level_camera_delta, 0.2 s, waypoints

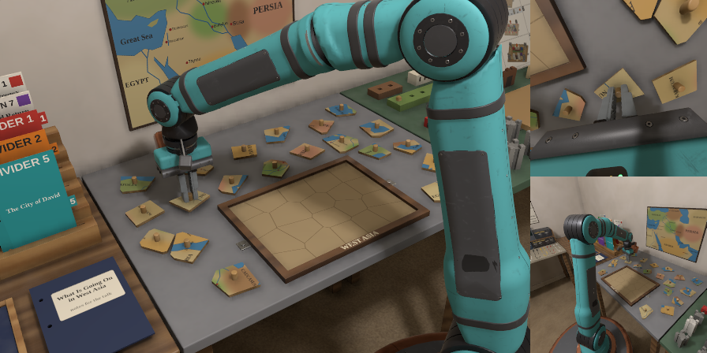R -203 675 967, 0 100 0, -90 0 -44, 10. Camera 702, -3 55 83, 100 6 0

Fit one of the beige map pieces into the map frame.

R513469489500503500490
